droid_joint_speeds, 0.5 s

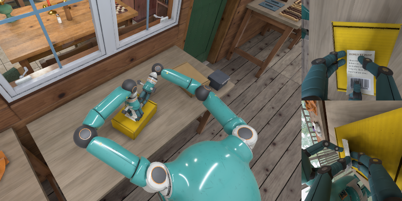R joints 117 28 -52 54 -58 88 -69, 545 126 117, -43 66 -62, 33 -52 -78, 0, tips 0 -10 145, 12 4 146, -12 3 145. L joints 135 76 -81 107 -66 93 95, 486 183 112, -8 -5 -100, 83 54 -9, 29, tips 0 24 145, 12 -23 147, -12 -23 147. Torso joints 273. Base. Camera -76 365 1006, 55 -28 -79, -40 -92 4

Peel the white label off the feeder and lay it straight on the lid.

[0.00, 0.00, 0.00, 0.00, 0.00, 0.00, 0.00, 1.00, 0.000, 0.000, 0.000, 0.000, 0.000, 0.000, 0.000, 0.000, 0.000, -0.02, -0.01, -0.01, 0.02, -0.02, -0.03, 0.02, 0.77, 0.000, 0.000, 0.000, 0.000, 0.000, 0.000, 0.000, 0.000, 0.000, 0.000, 0.000, 0.000, 0.000]
